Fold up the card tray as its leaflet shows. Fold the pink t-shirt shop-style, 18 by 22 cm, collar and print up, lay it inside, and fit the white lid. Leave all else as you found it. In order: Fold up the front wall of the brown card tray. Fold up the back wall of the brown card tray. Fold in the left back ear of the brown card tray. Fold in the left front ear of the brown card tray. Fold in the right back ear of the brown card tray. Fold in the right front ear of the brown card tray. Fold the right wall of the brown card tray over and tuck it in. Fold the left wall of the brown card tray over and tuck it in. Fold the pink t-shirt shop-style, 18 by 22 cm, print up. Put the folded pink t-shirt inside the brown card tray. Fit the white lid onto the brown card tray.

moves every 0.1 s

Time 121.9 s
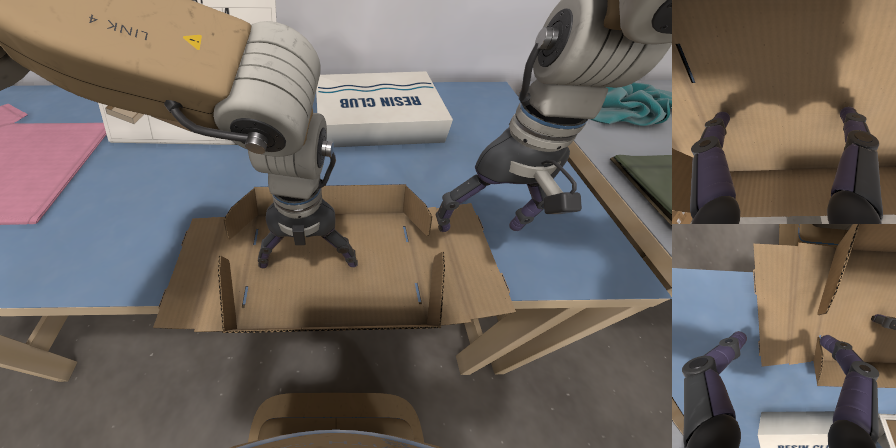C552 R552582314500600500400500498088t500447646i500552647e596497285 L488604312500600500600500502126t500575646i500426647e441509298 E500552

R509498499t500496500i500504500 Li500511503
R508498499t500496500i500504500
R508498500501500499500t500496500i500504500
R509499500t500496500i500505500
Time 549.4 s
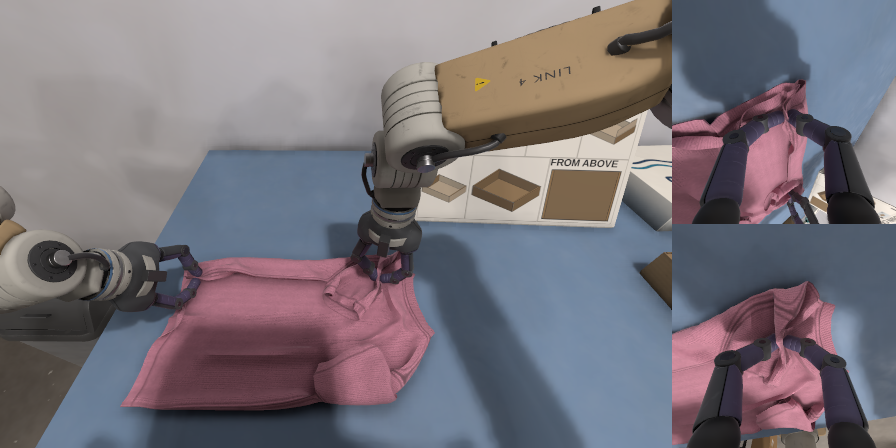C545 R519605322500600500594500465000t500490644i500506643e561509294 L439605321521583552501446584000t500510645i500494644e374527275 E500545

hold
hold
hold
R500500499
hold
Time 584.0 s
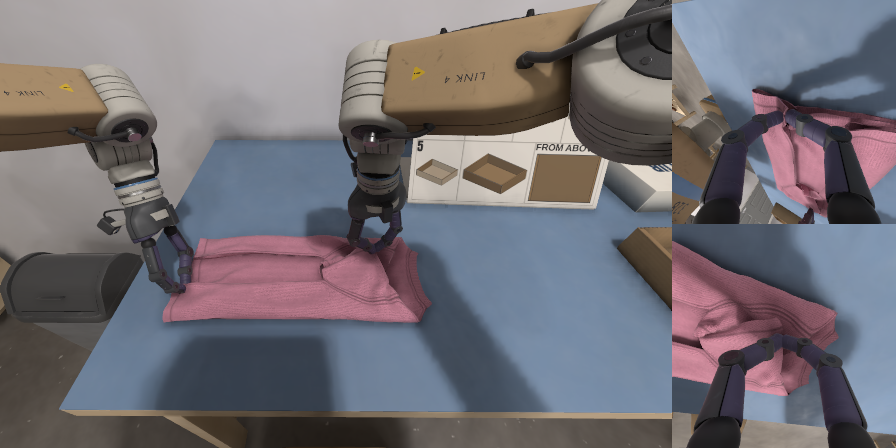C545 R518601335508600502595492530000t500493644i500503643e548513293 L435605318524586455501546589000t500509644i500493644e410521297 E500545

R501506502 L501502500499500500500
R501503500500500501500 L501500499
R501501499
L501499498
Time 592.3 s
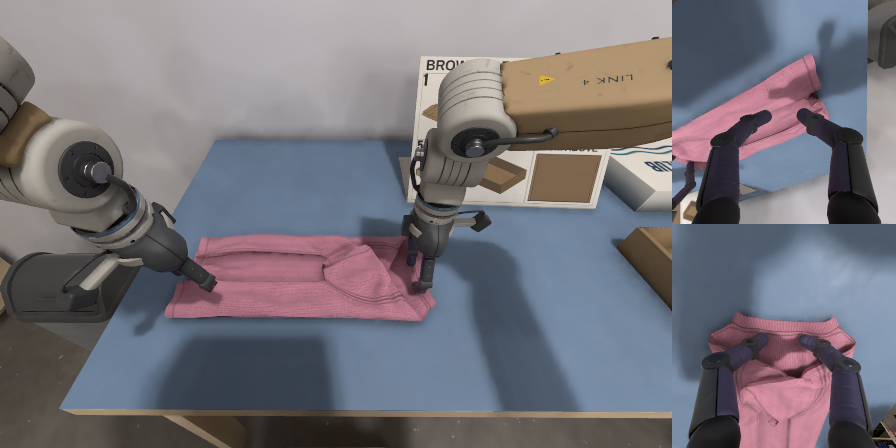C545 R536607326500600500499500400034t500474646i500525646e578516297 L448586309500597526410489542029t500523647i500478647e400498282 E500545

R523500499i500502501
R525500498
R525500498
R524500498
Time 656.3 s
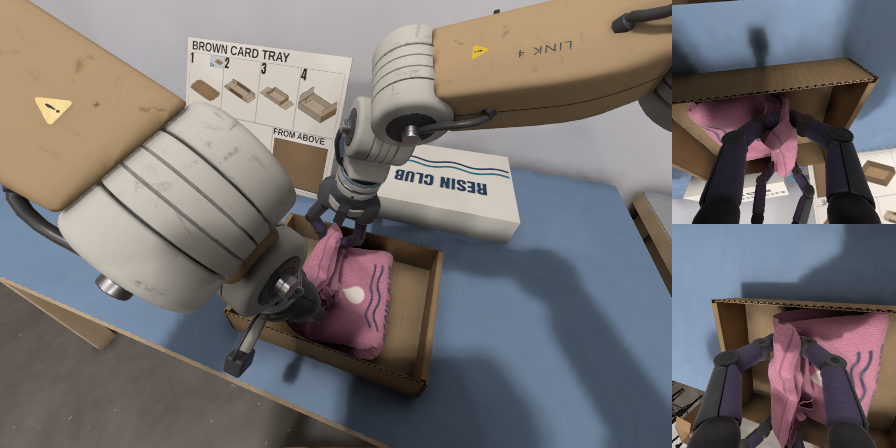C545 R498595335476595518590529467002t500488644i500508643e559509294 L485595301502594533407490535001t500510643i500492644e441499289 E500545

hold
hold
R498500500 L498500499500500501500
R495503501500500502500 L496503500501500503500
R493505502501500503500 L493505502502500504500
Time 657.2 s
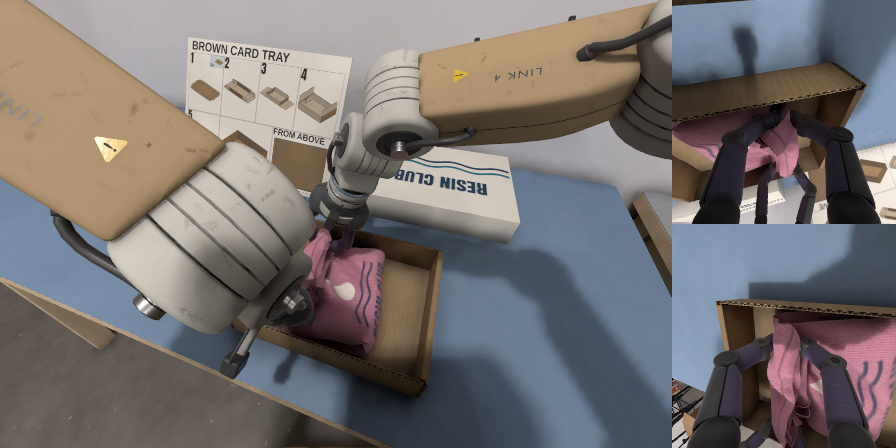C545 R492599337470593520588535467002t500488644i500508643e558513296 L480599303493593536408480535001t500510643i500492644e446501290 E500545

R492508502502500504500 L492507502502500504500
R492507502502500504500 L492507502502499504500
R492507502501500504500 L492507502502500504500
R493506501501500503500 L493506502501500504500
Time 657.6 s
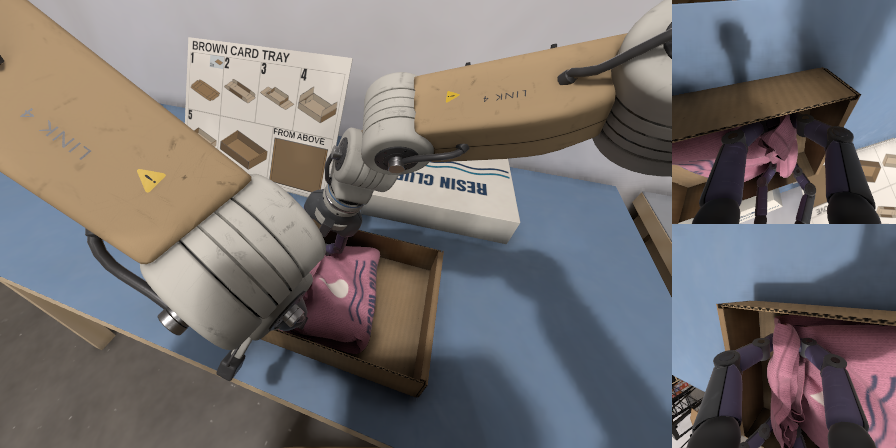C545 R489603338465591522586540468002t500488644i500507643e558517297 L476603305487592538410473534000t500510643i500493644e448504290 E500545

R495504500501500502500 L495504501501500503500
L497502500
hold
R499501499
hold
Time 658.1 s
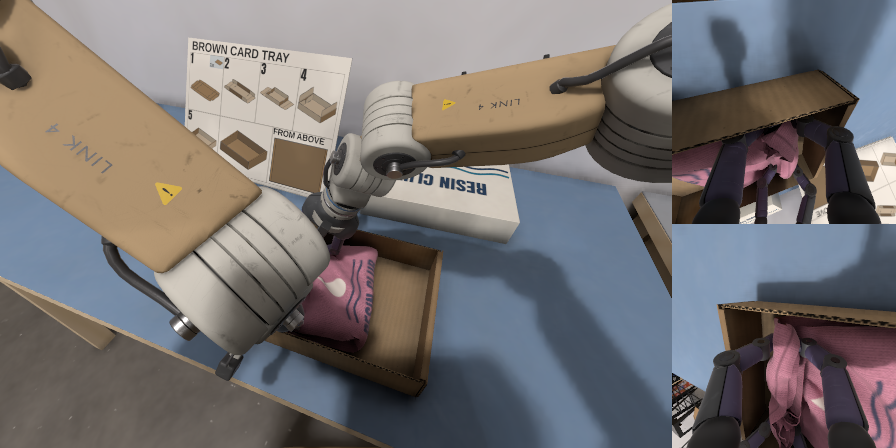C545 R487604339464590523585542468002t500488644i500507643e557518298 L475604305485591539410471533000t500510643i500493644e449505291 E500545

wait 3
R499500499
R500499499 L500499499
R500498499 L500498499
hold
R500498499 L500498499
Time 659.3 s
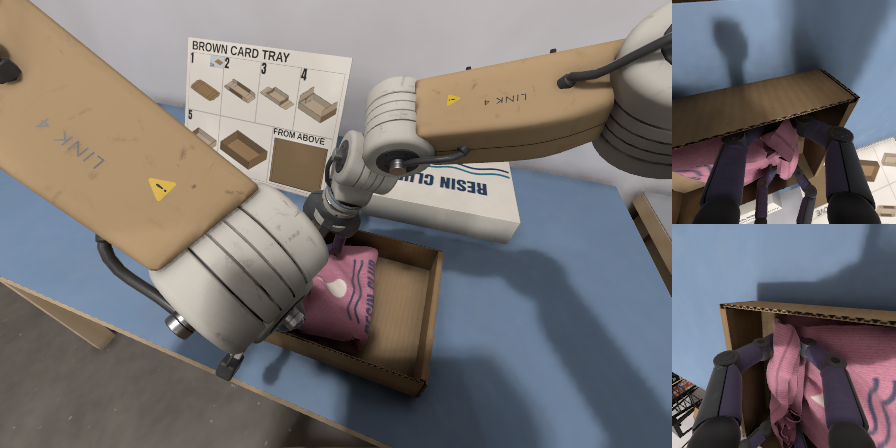C545 R489603338465591523585541468002t500488644i500507643e558517297 L476604305486591538410472534000t500510643i500493644e449504290 E500545

R512500495498500494500 L509499496498500495500
R512499495498500494500 L509499496499500495500
R512499495498500495500 L509500496499500496500
R512500495498500495500 L509500496498500496500
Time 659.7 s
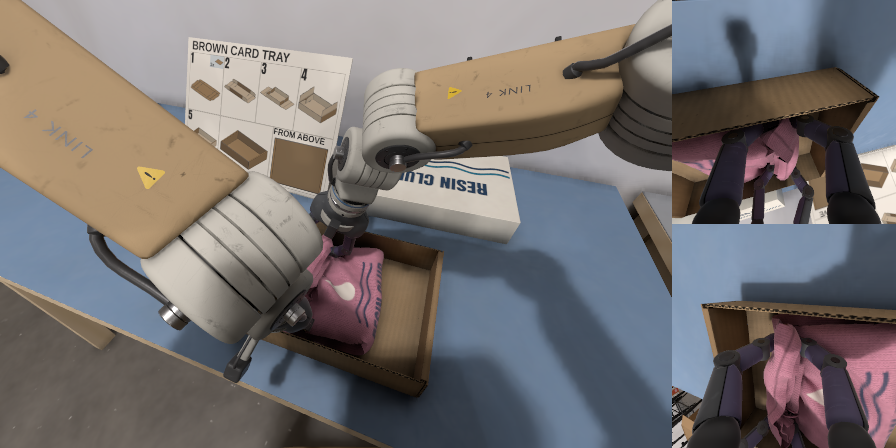C545 R494603336472594520588533467002t500488644i500507643e558515296 L480604304493593536408479534000t500510643i500493644e447505291 E500545

R511500495498500495500 L508499497498500496500
R507500496 L505499498499500497500
R504500498499500498500
hold
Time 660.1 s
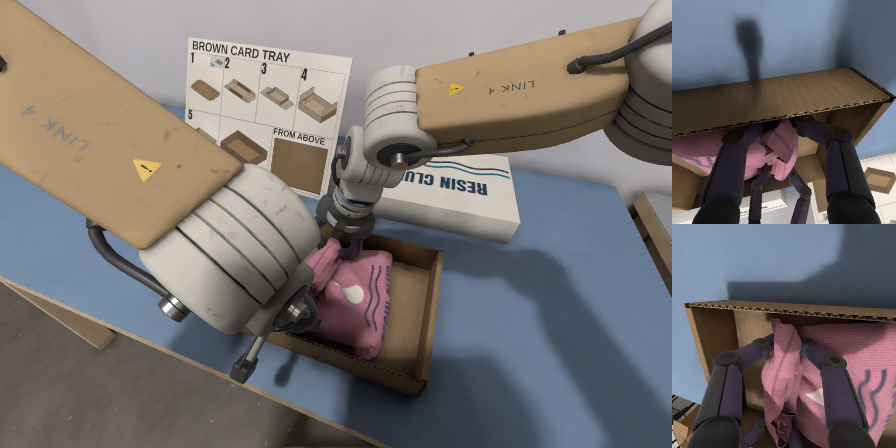C545 R497603335477596518590528466002t500488644i500508643e557514296 L482604303496594534407484534000t500510643i500493644e446505292 E500545

R501499499 L501499499
hold
hold
hold
hold
hold
hold
hold
hold
hold
hold
hold
hold
hold
hold
hold
hold
hold
hold
hold
hold
Ri500464474
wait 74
R502500498 L501499498500500499500
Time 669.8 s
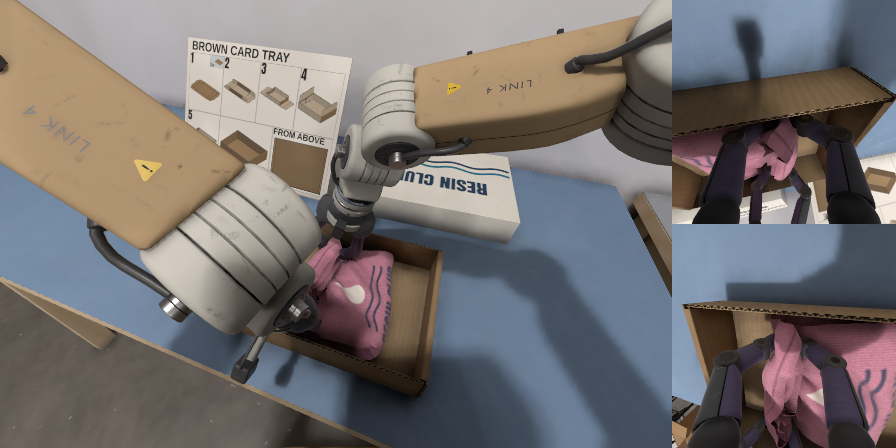C545 R497603335477596518590528466002t500489644i500508644e557514296 L482604303496594534407484534000t500510643i500493644e446505292 E500545

R504500497500500499500 L503499498
R507499496500500498500 L505500497500500498500e499499500
R509499496499500497500 L507500497499500497500
R510500496499499497500 L507499497499500497500
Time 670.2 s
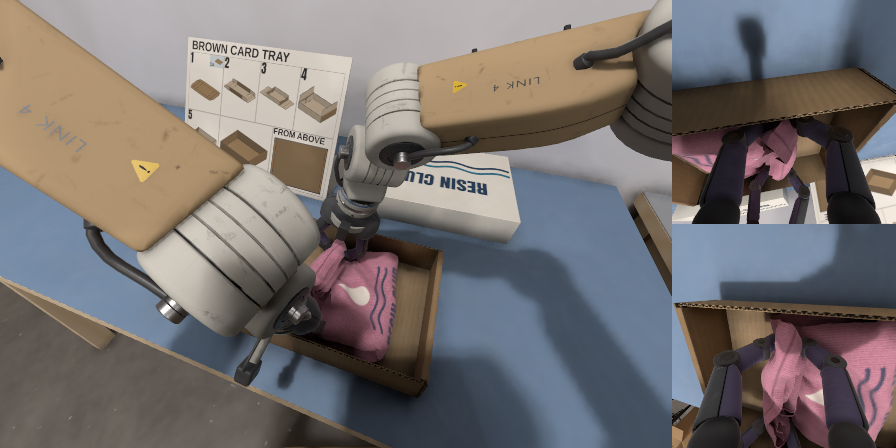C545 R500603334479596517590525466002t500489644i500508644e558513296 L484604302499594534407487534000t500510643i500493644e446505292 E500545

R510500495499499497500 L507499497499501497500
R510500495499500498500 L507500497499501498500
R509500495499500498500 L507500497499500498500
R509500495499500497500 L507499497499500498500
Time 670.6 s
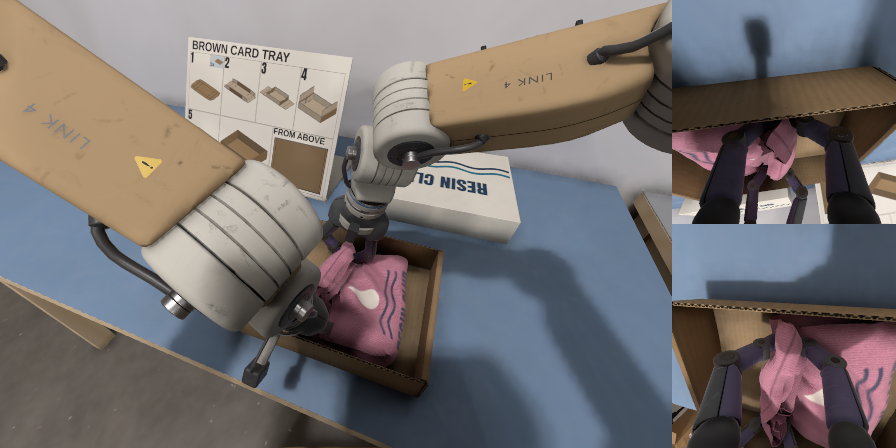C545 R504603333482597516591522466002t500489644i500508644e560512295 L487604301503595532407491535000t500510643i500493644e446506292 E500545

R509500495499500497500 L506499497500500498500
R508500496499500497500 L505500497500500498500
R508500496499500497500 L505500497499500498500
R508500495499500497500 L505499497499500498500
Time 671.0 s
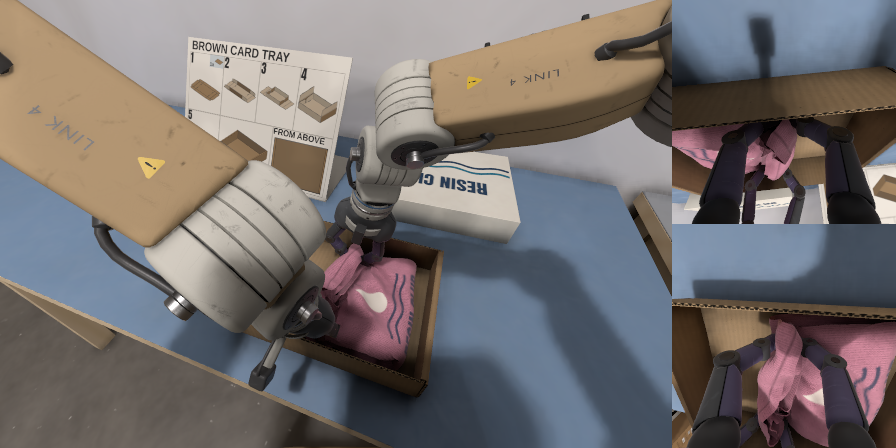C545 R507603331486598515592518466002t500489644i500508644e560511295 L490604301506595531407494535000t500510643i500493644e446506292 E500545

R508501495499500497500 L506499497499500498500
R507501496499500498500 L505500498500500498500
R505500497499500498500 L503500499
R503500498t500527484
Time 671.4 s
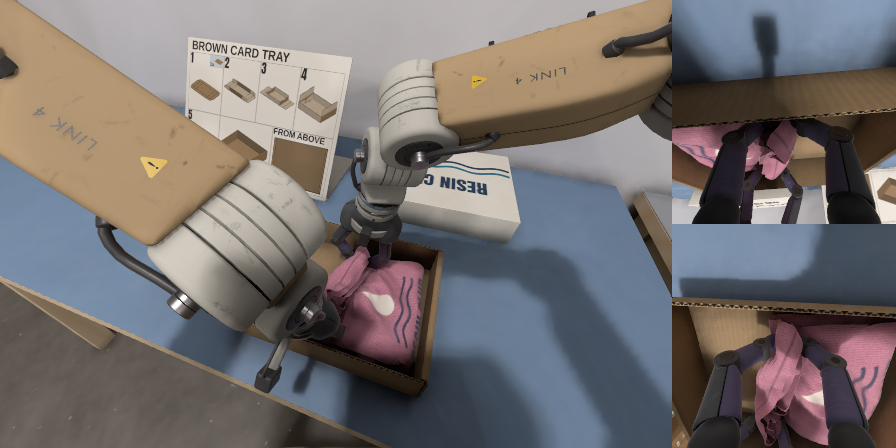C545 R510603330489598514593515466002t500489644i500508644e560510295 L492604300508595531406496535000t500510643i500493644e446507293 E500545

hold
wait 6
L501499498
hold
L500499499
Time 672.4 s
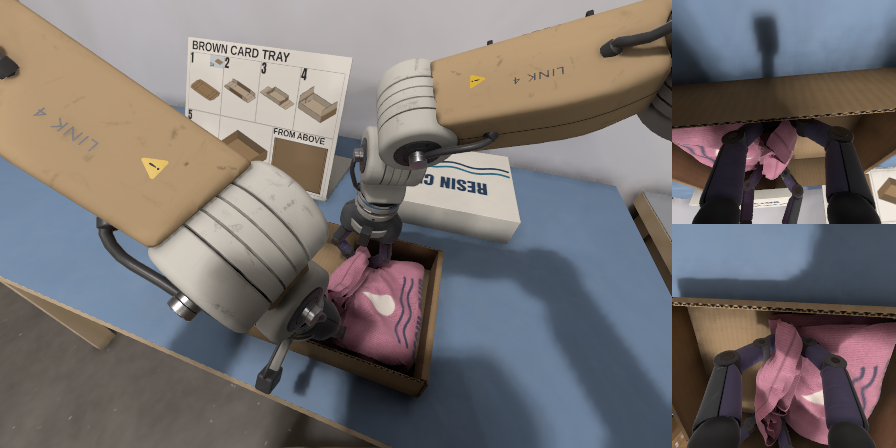C545 R510603330490599513593514466002t500489644i500508644e560510295 L492604300508595531406496535000t500510643i500493644e446507293 E500545

hold
Rt500522488i500469480 Lt500479489i500531481
Rt500509497i500487494 L500498499t500492497i500513494
R500499499t500497501i500504501 L499497499t500504502i500496502
R499498500t500493502i500509502 L498497499499500500500t500508503i500490503
R498498500t500493502i500510502 L497497499t500510502i500488502
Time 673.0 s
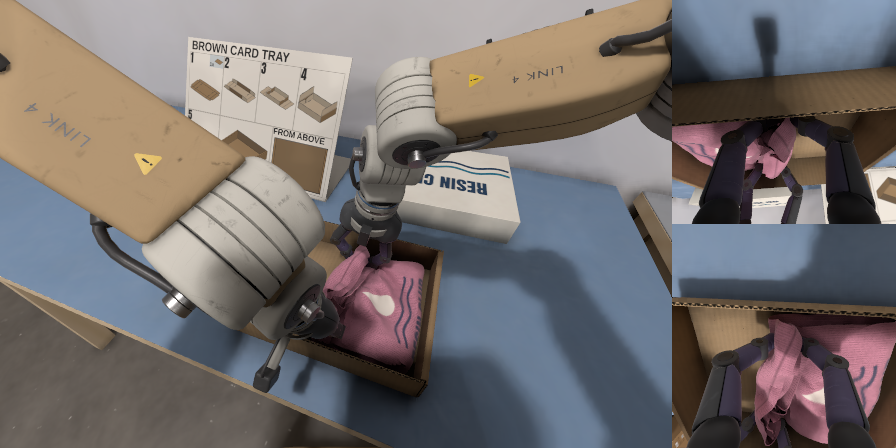C545 R510603330490599513593514466010t500485645i500512645e560510295 L491604300508595530406497535007t500513645i500489645e445506293 E500545

R498497500t500493501i500511502 L497496500t500506501i500489502
R497495500500501500500t500493501i500512502 L496495500501500501500t500505500i500488501
R496494500500501501500t500495500i500511502 L495494500i500490501
R495493500500500502500t500497500i500512501 L495493500501500502500t500505500i500489500
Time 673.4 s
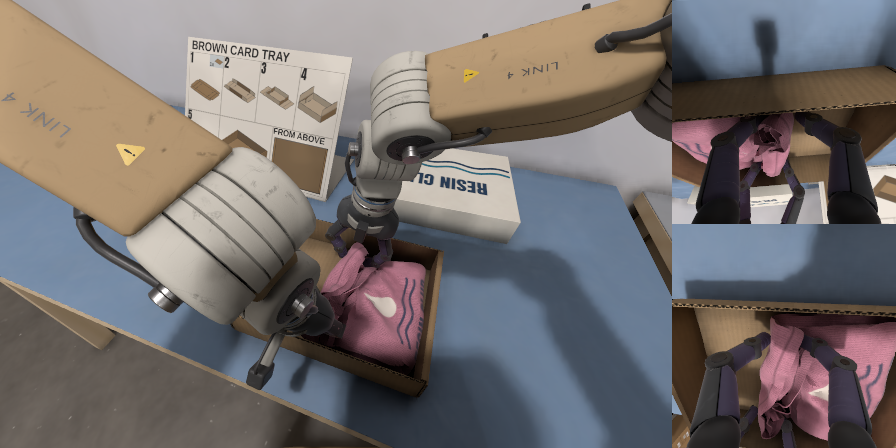C545 R508602331490599513593514465030t500476647i500523647e559510294 L490602300507595530406496535028t500521646i500476647e443505292 E500545

R494493501501500502500t500498499i500510500 L495493500t500504500i500496500
R494493501501500502500t500497499i500509499 L495494500500500502500t500505500i500499499
R494494501501500503500t500496500i500504500 L494494501501500502500t500505500i500500499
R495494501501500503500i500498500 L494495501501500502500
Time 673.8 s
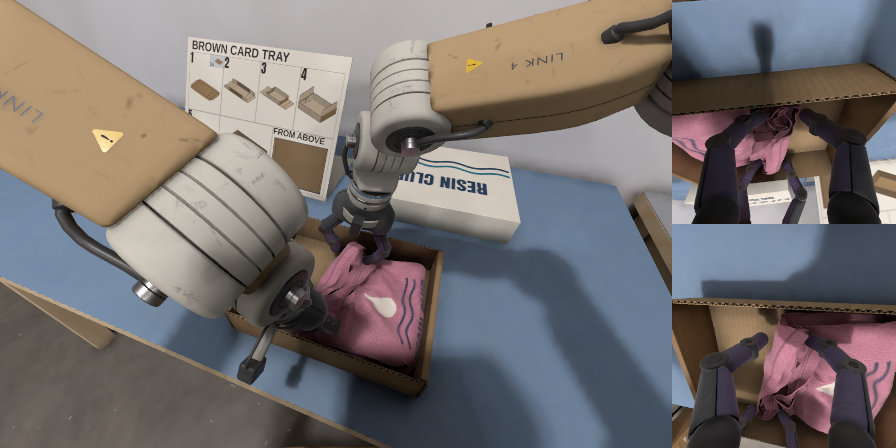C545 R506599332486598514592518465044t500473646i500533647e559509294 L487600301505595531407493535038t500527646i500472646e443503291 E500545

R495495501501500503500t500497500i500497500 L495495501501500502500t500503500i500498500
R495495501 L496495501501500502500t500502500
R496496500501500502500 L496496500
L498498499500500501500
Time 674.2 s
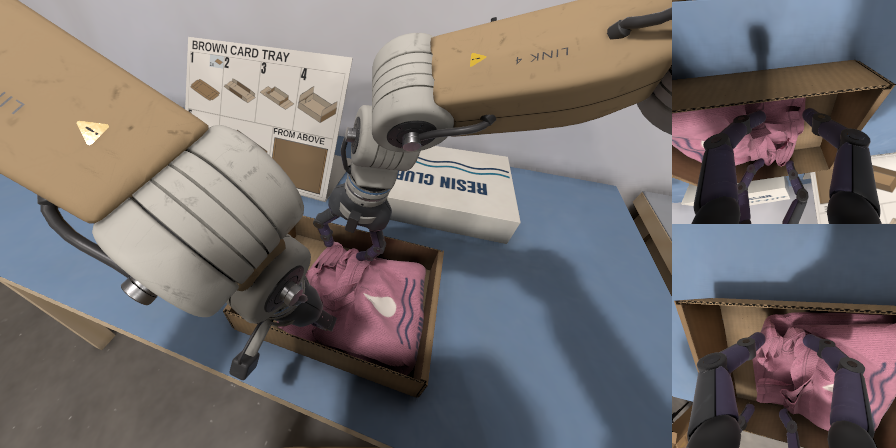C545 R504598332483597515591521465044t500470646i500531647e560509294 L485598302502595532407490535043t500530646i500471646e442502291 E500545

hold
hold
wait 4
R499499499
R498499499501500501500
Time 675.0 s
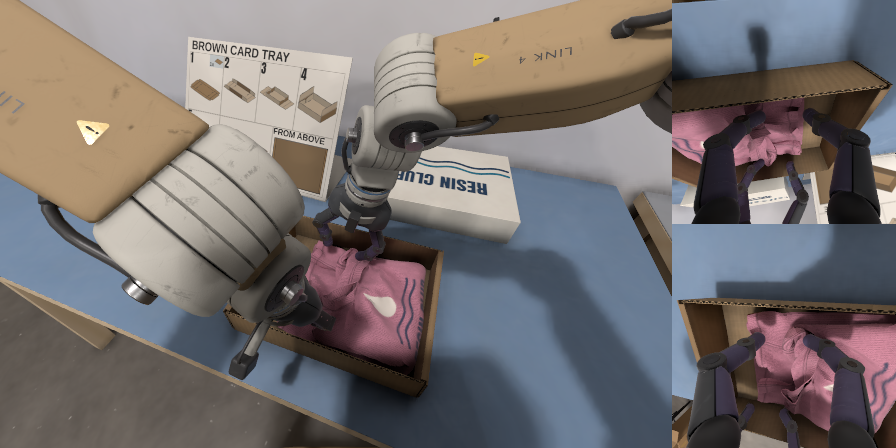C545 R503598332483597516591522465044t500470646i500531647e560509294 L485598302502595532407490535043t500530646i500470646e442502291 E500545

R496500500501500502500
R495500500501500502500
R495500500501500502500
R495500500501500502500
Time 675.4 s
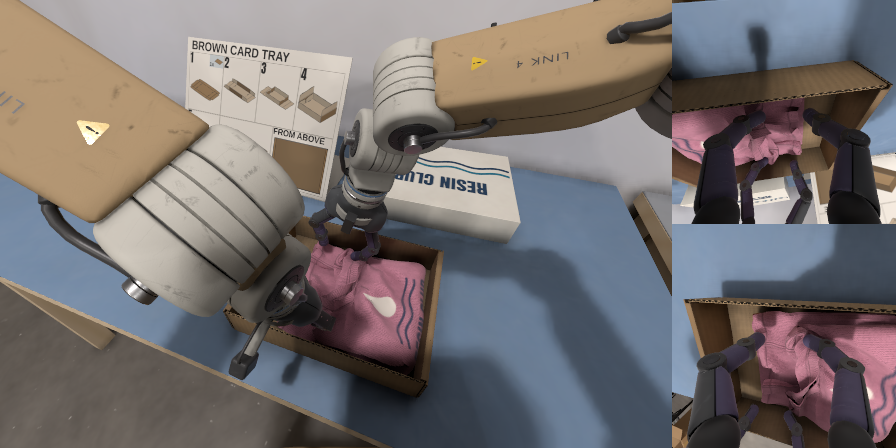C545 R501598333480596517591525466044t500470646i500531647e560510294 L485598302502595532407490535043t500530646i500470646e442502291 E500545

R494500500501500503500e499502501
R492499501501499503500e498501500
R492499501501500503500
R493499500502500503500
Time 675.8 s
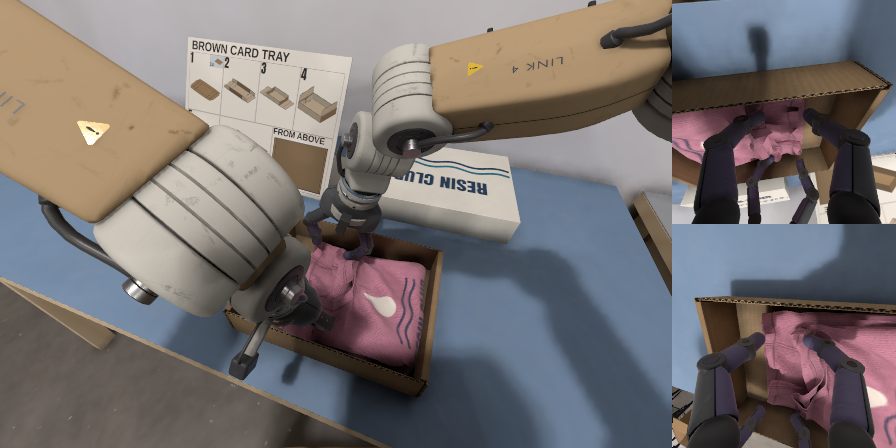C545 R498599334476595518590529466044t500470646i500531647e559510295 L485598302502595532407490535043t500530646i500470646e442502291 E500545

R493498501502500503500
R493498501501500503500
R492499501501500503500
R493499501501500503500
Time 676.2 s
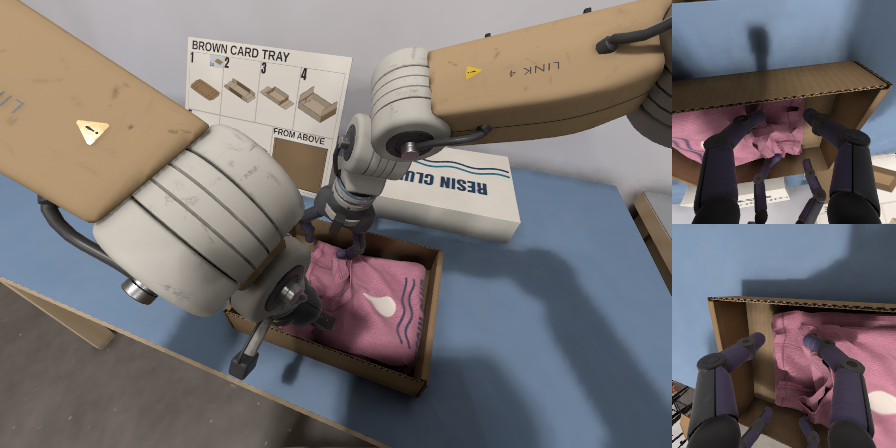C545 R495598335472594520588533467044t500470646i500531647e559511295 L485598302502595532407490535043t500530646i500470646e442502291 E500545

R494499500501500502500
R496498500501500502500
hold
hold
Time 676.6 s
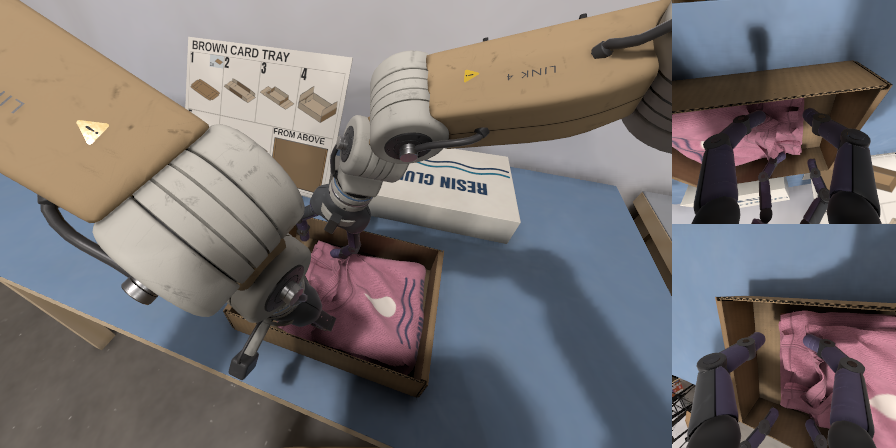C545 R493598335469593521587536467044t500470646i500531647e560512295 L485598302502595532407490535043t500530646i500470646e442502291 E500545

R500499499
hold
hold
hold
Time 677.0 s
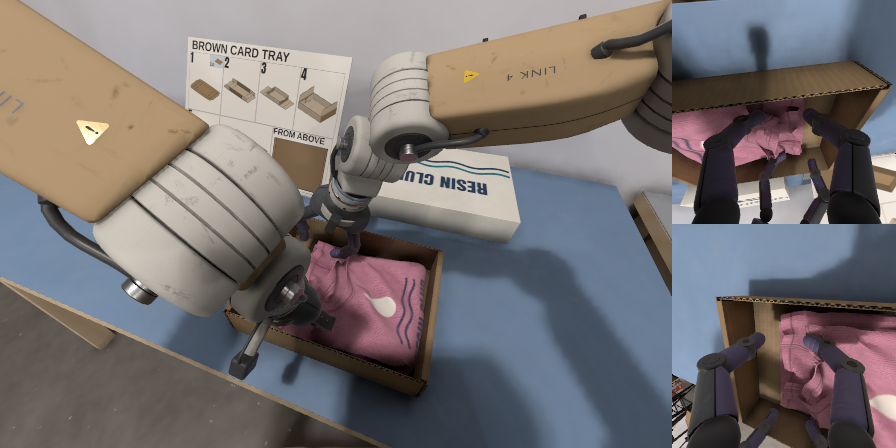C545 R493598335469593521587536467044t500470646i500531647e560512295 L485598302502595532407490535043t500530646i500470646e442502291 E500545

hold
R500497499 L501498499500499499500
R501495499 L502497499500499498500t500501500i500499500
R501493499499500499500 L503495499499500497500
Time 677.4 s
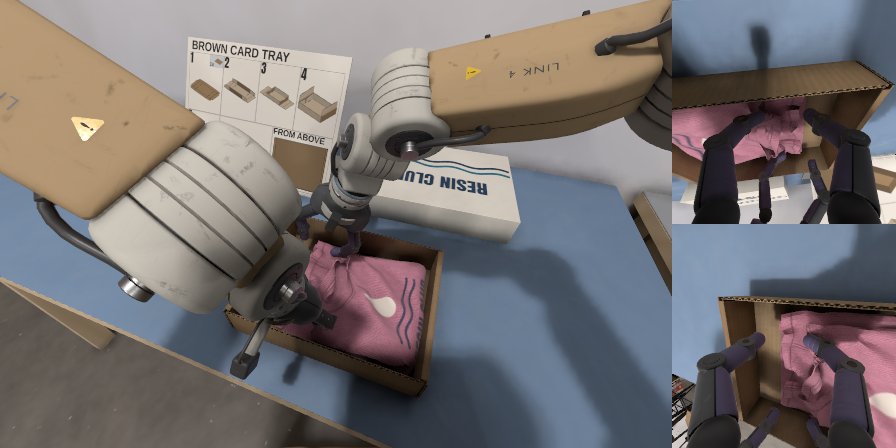C545 R493597335470593521587536467044t500470646i500531647e560512295 L486598302503595532406492534044t500531646i500470646e442502291 E500545

R501493499 L503494499499500497500
R500492499499500499500 L504494499499500496500i500499500
R501492498498499499500 L504495499499500496500t500501500i500499500
R504493496497499497500 L505497500498500494500i500499500
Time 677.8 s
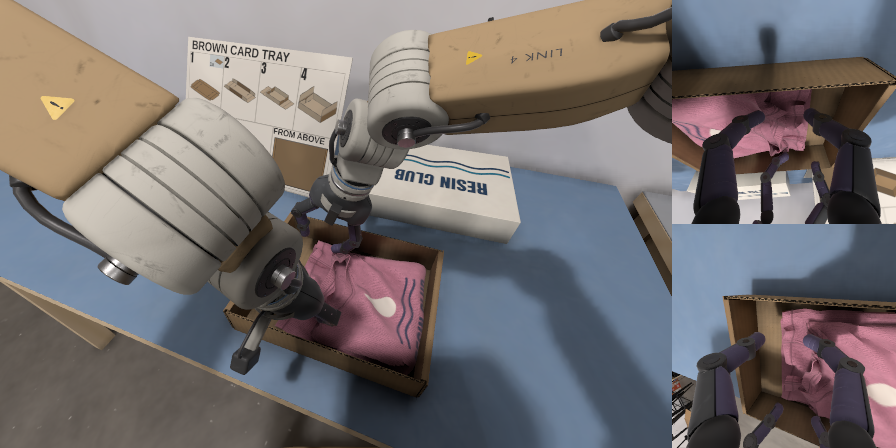C545 R493595335471594518588533467044t500470646i500531647e559510294 L488596302509595530406498535046t500532646i500469646e438501291 E500545

R507494494497500495500 L506498500497500492500t500501500i500498500
R508495492496500493500 L506499500497500491500t500501500
R508495491495500492500 L506500499497500491500t500502500e482507505
R508495491495499492500 L506500500497500492500i500499500
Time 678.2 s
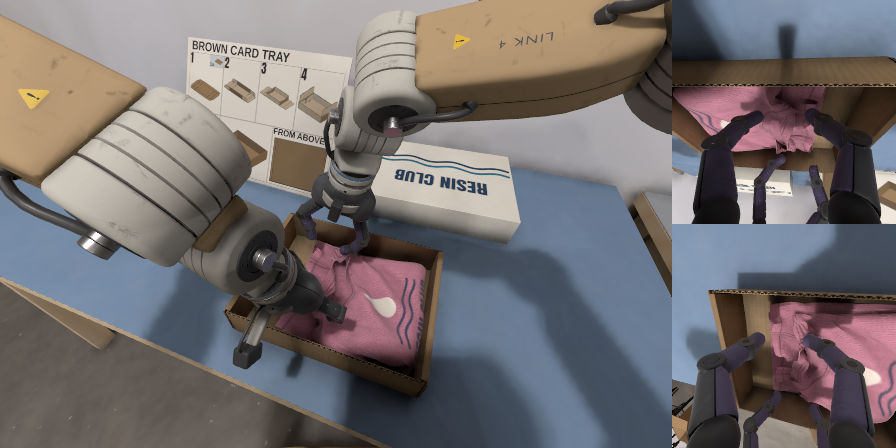C545 R497593332481597512591522466044t500470646i500531647e555508293 L491596302521594525407512534049t500533646i500468646e431504293 E500545

R508496492496499493500 L505501500497500492500t500501500
R508499492496500494500 L503505499498500494500
R507500493496500494500 L501507499499500496500
R506501494496500494500 L501508499499500497500
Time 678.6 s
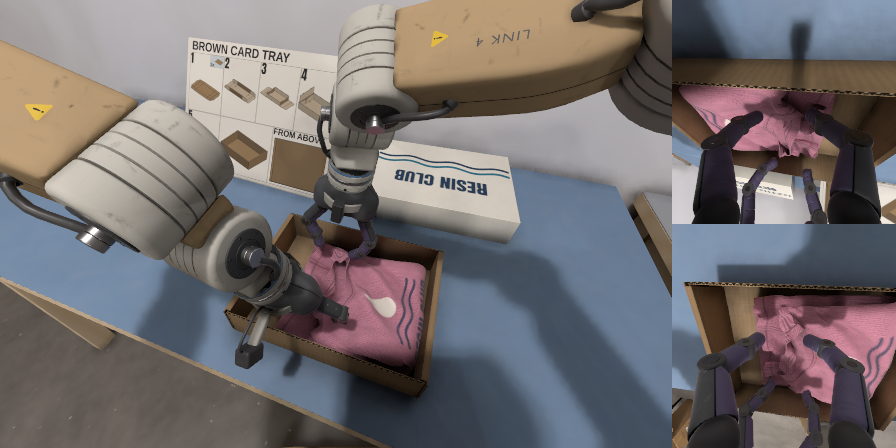C545 R500593329490599506593512465044t500470646i500531647e551507291 L492599302528593523408520534049t500534646i500467646e426509295 E500545

R505501494497500495500 L500508499499500498500
R504501494497500496500 L501507499499500498500
R503500496498500497500 L501505499
R502499497
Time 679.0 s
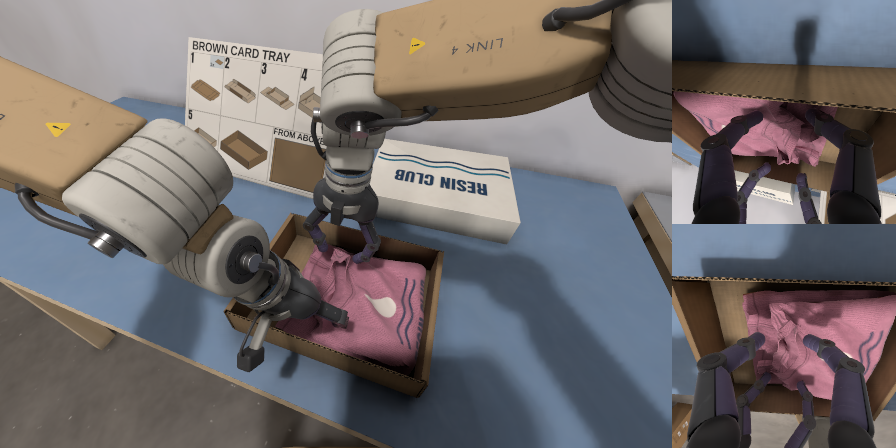C545 R502594327495600502593505465044t500470646i500531647e547507290 L492602302531593521408522533049t500534646i500467646e424512297 E500545

hold
hold
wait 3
R502500498
hold
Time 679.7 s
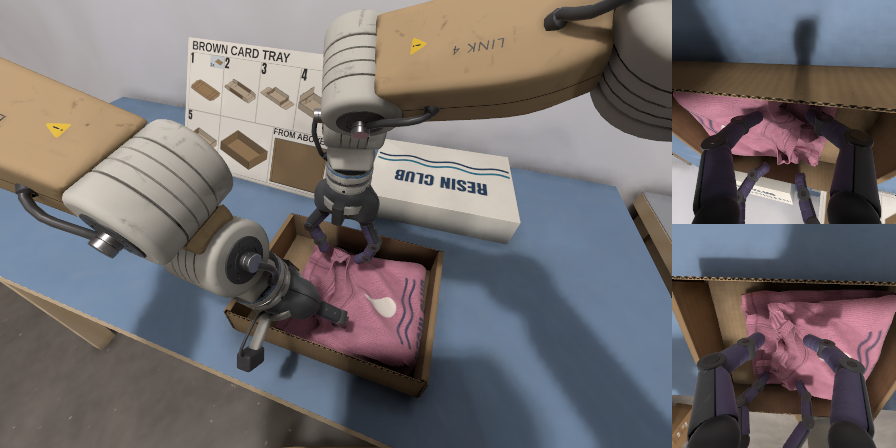C545 R502594327495600502593505465044t500470646i500531647e547507290 L492602302531593521408522533049t500534646i500467646e424512297 E500545

R501499499
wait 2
R501499499
R501500499t500499500
R501502500
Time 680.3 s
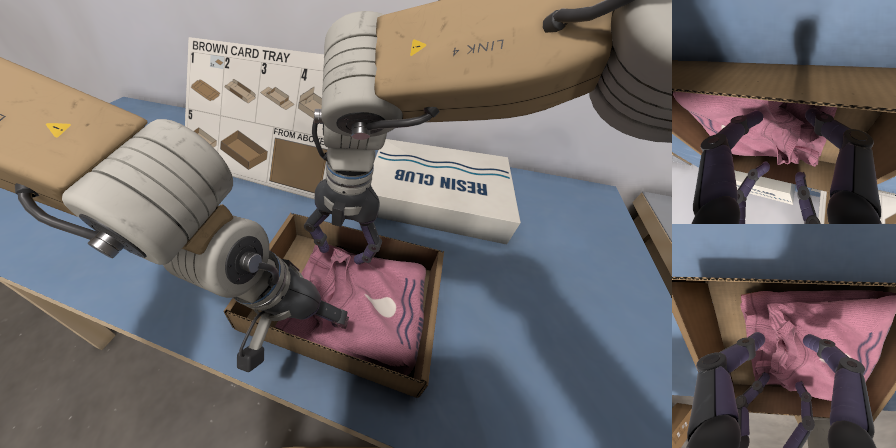C545 R502595327495600502593505465044t500469646i500531647e547507290 L492602302531593522408522533049t500534646i500467646e424512297 E500545

R501503501t500498500i500501500
R501503501t500499500
R501502500t500499500
R501503500i500501500
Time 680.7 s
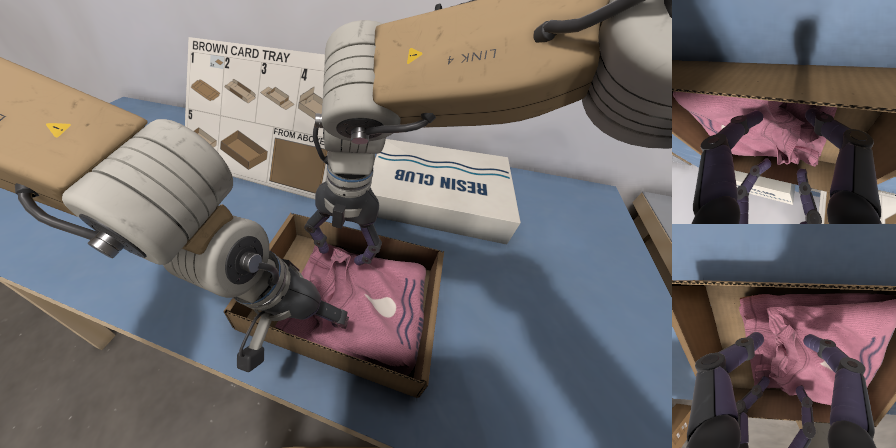C545 R502596328495600502593505465046t500468646i500531647e547508291 L492602302531593521408522533049t500534646i500467646e424512297 E500545

R501504500
R501504500499499500500
R501504499
R501504500500500500500
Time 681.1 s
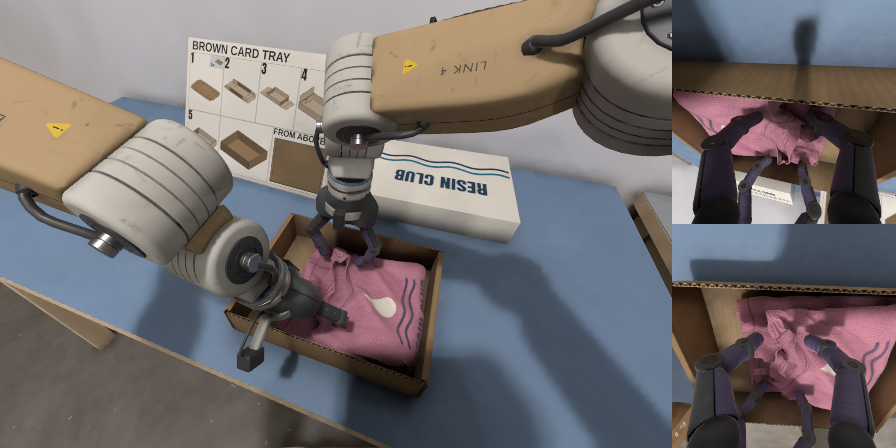C545 R502599329495600501594505465047t500468646i500532647e546510291 L492602302531593521408522533049t500534646i500467646e424512297 E500545

R501504500
R501504500
R501504499i500499500 Lt500499500
R501502499t500505499i500492498 L501499499t500495499i500507499
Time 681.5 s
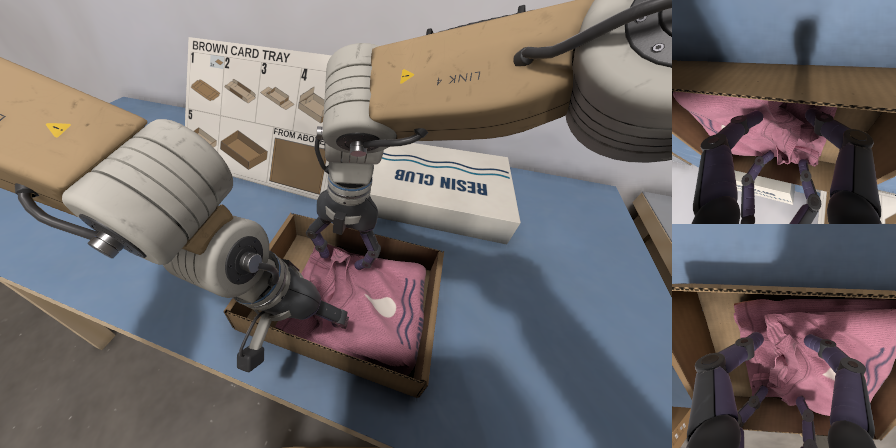C545 R502601329495600501594505465046t500468646i500531647e546512292 L492602302531593522408522533049t500533646i500468646e424512297 E500545

Rt500504500i500495500 Lt500495500i500504500
Rt500501500i500498500 L501499499501501501500t500495499i500506499
R501499498t500508498i500488497 L501499499t500487497i500518495
Rt500504500i500497500 L502499499t500497499i500505499
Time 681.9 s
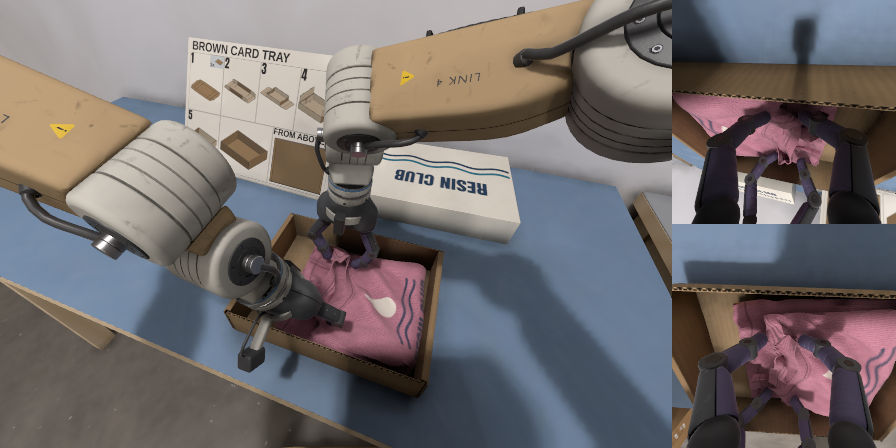C545 R503601329495600501594505465030t500475645i500522645e546512292 L492602302530593522409521534025t500522644i500481644e425512297 E500545

Rt500506499i500492498 Lt500490498i500514497
R500499499t500514496i500480493 L501499498501500501500t500501501i500498502
Rt500502501i500498501 L501499498t500494499i500509498
Rt500500502 L502499498500500502500t500502502i500499502
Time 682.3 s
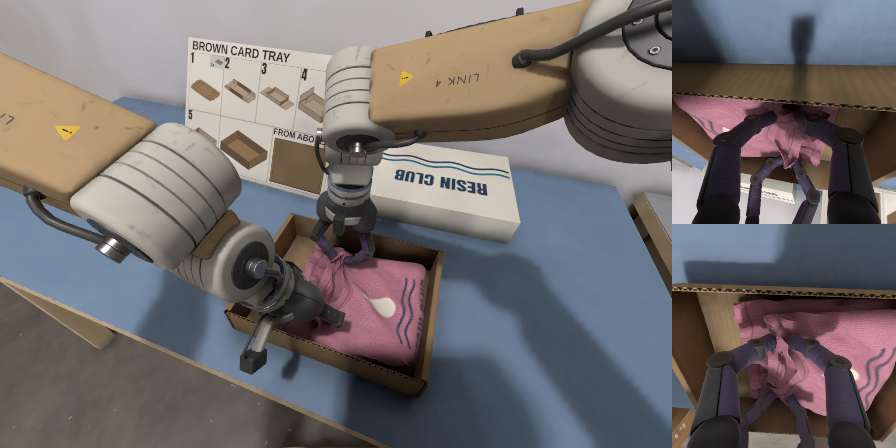C545 R502601329495600501594505465014t500482644i500513644e546512292 L493603302529593523408520535015t500518644i500486644e426512297 E500545

Rt500505499i500494499 L502499499500500502500t500491498i500513496
Rt500518493i500475488 Lt500480491i500527486
R501499499t500520491i500471485 L501499499501500501500t500472486i500536477
Rt500520490i500472483 Lt500480490i500527484
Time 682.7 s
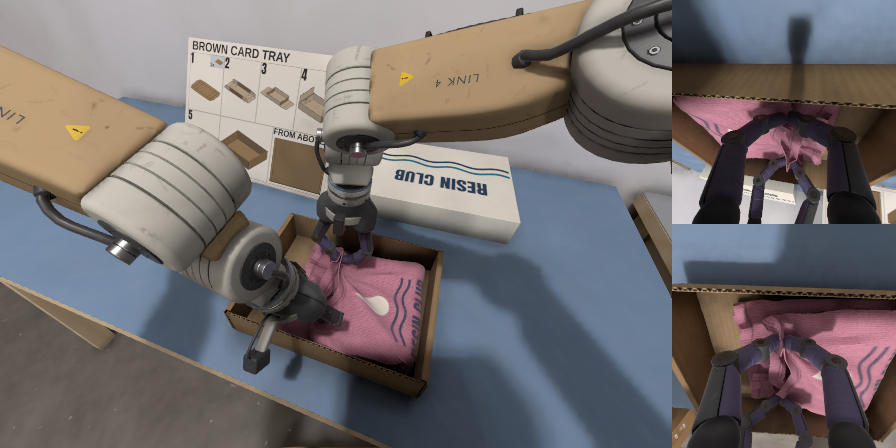C545 R502601329495600501594505465000t500489642i500506642e546512292 L493603302527593523408518535000t500511642i500496641e429511297 E500545

Rt500521489i500471481 L501499498501500501500t500479489i500527483
Rt500522487i500468479 Lt500478488i500529481
Rt500523487 L501499499500500501500t500477487i500530480
Rt500524486i500467477 L501499499500500501500t500476486i500531479
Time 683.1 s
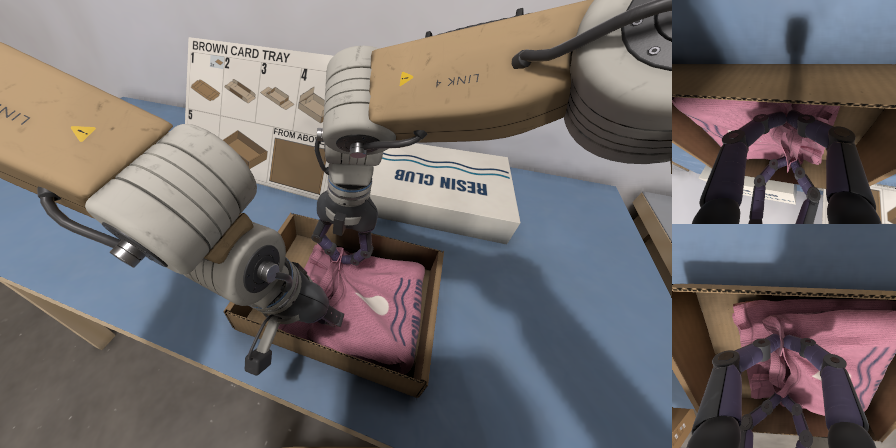C545 R502601329495600501594505465000t500490643i500506642e546512292 L493603302526594524408517535000t500511643i500496641e430511297 E500545

hold
hold
L500499499500500501500
hold
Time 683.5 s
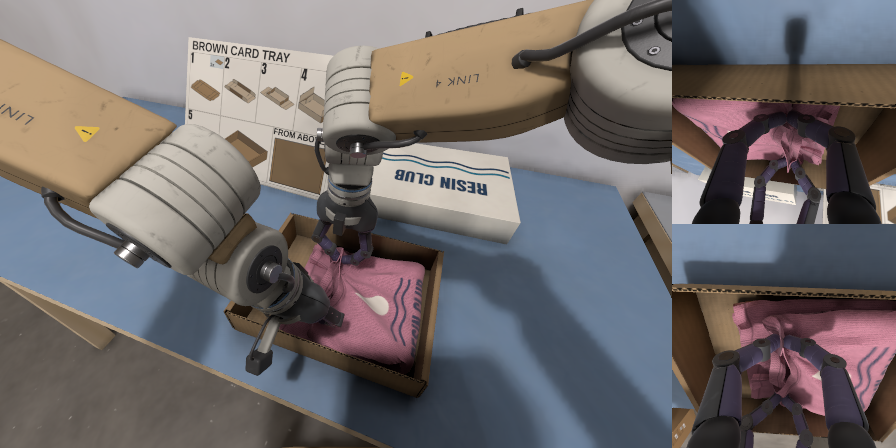C545 R502601329495600501594505465000t500490643i500506642e546512292 L493603302525594524408516535000t500511643i500496641e431511296 E500545

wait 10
R500498499 L500498499
R499498499501500501500 L499498499501500501500
R498497500 L497497500501500502500
R497497500501500501500 L496496500501500502500
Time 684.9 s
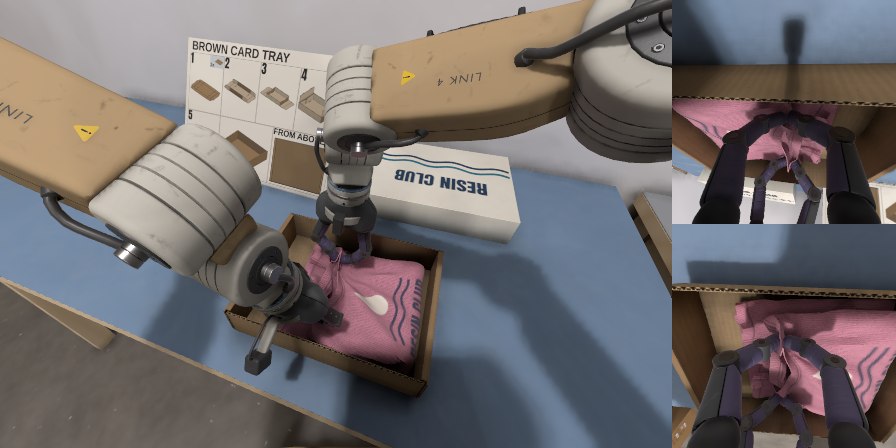C545 R502601329494600502594506465000t500490643i500506642e546512292 L492602302524594524407514535000t500511643i500496641e431510296 E500545

R497497501501500502500 L495495501501500503500
R496497501501500502500 L495495501502500503500
R495497501502500503500 L495496501502500504500
R493497501503500505500 L493497501502500505500
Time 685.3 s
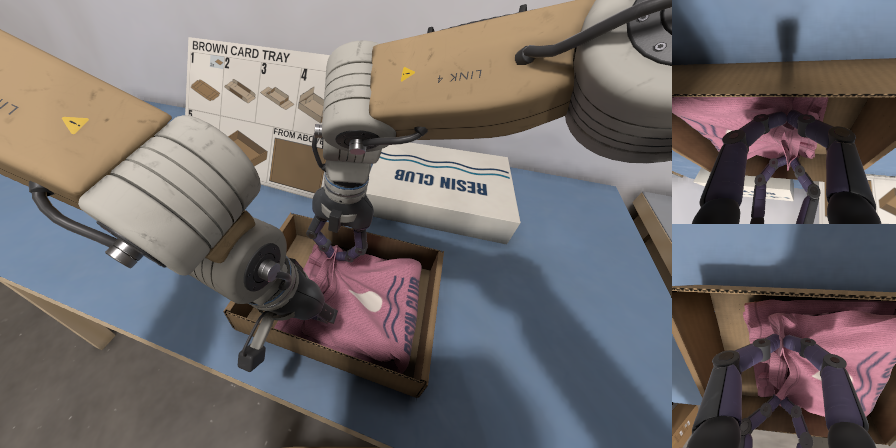C545 R500600330491600504593509466000t500490643i500506642e547512292 L490601303519595526407509535000t500511643i500496641e432508295 E500545

R493498502503501506500 L492497502502500506500
R493498502503501505500 L492497502502500507500
R492498502503500505500 L492498502503500507500
R492498502503500506500 L492498501503500507500
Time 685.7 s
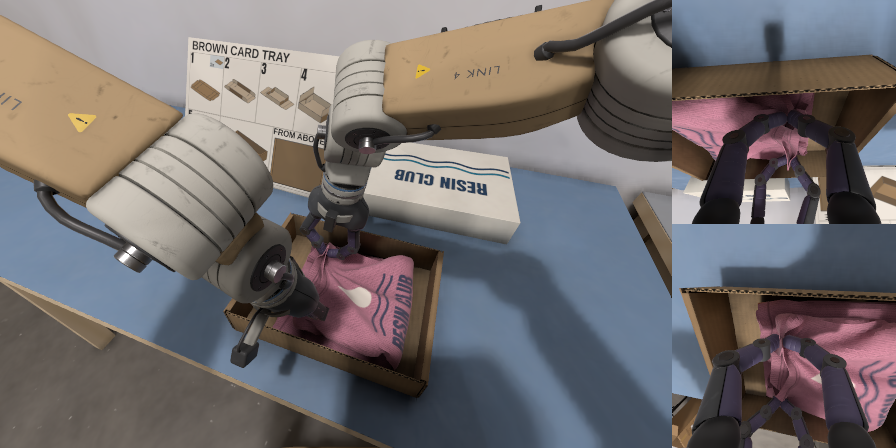C545 R496600332484598508592518466000t500490643i500506642e550512293 L486600304510595529407499536000t500511643i500496641e435506294 E500545

R493500502503500506500 L493499501502500506500t500475486
R493500502503500506500 L493500502502499506500
R494501501503500506500 L493500502503499506500
R494500501503500505500i500467477 L493500501503500506500i500532478
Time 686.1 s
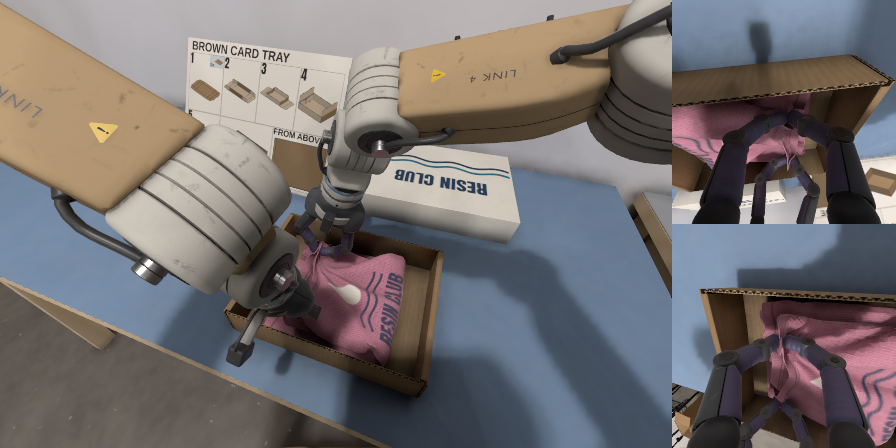C545 R492600333475596513590528466000t500490643i500506642e554513295 L482601306502594533407490535000t500510643i500496641e439504293 E500545

R495500501502500504500 L495500500502500505500t500475485
R496500500502500504500 L496500501501500504500
R498499499 L498500500
hold
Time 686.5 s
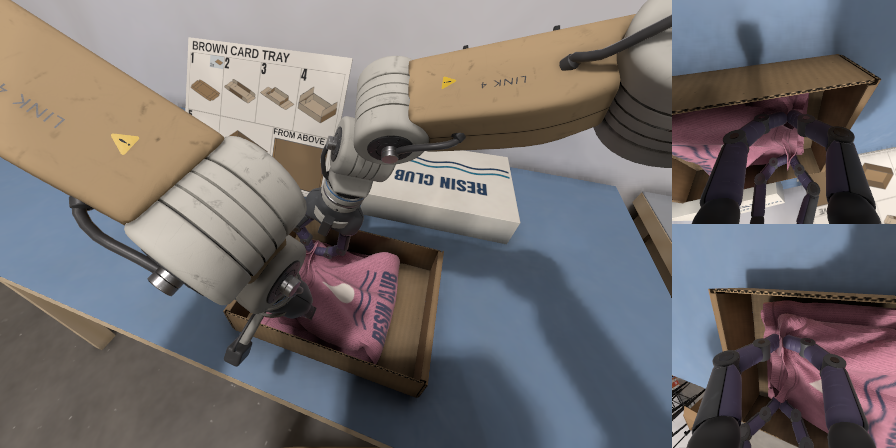C545 R490601334471594515589533467000t500490643i500506642e556514296 L481601306497594534408484535000t500511643i500496642e442504292 E500545

hold
hold
R500500499500501499500 L500500499500500499500
R500502500499501498500 L500502499500500498500
R500505500499500498500 L499504499499500497500e494502502
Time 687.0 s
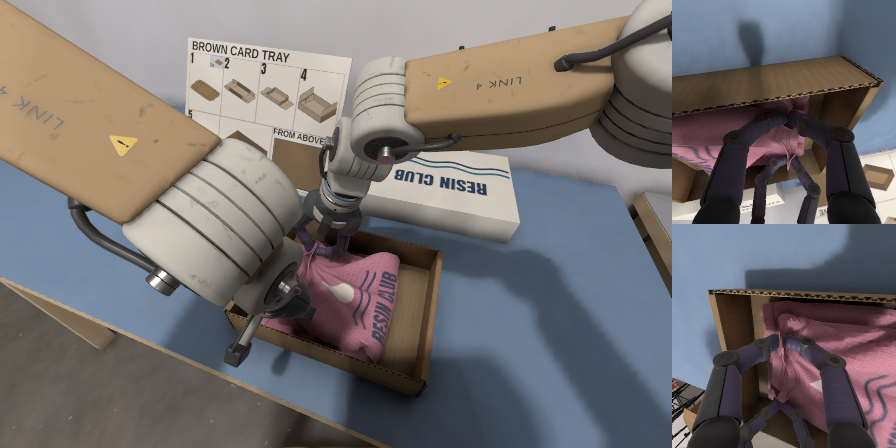C545 R491601334472595515589531466000t500490643i500506642e555515295 L481602306498594534407485535000t500511643i500496642e441505293 E500545

R499506500499500497500 L499504499499500497500e493502502
R500505500500500497500 L500504499499500498500e494505503
R501505499500501497500 L501504499499500498500
R501504499500501497500 L501503499
